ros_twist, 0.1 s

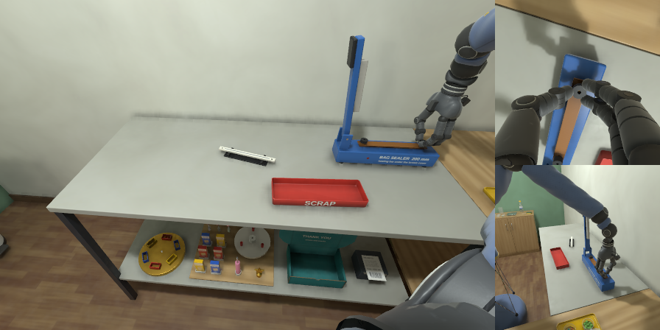R 501 -930 101, 0 0 -100, -95 32 0, 13, tips 0 -18 176, 15 17 178, -15 17 177. Camera 130 -45 589, 69 -32 -65, -42 -91 -1

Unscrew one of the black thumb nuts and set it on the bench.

twist: {linear: {x: 0.003, y: 0.007, z: -0.006}, angular: {x: 0.01, y: -0.01, z: 2.06}}
gripper: {position: 0.000}
thumb: {thumb_x: 0.000, thumb_y: 0.000, thumb_z: 0.000}
index: {index_x: 0.000, index_y: 0.000, index_z: 0.000}
middle: {middle_x: 0.000, middle_y: 0.000, middle_z: 0.000}
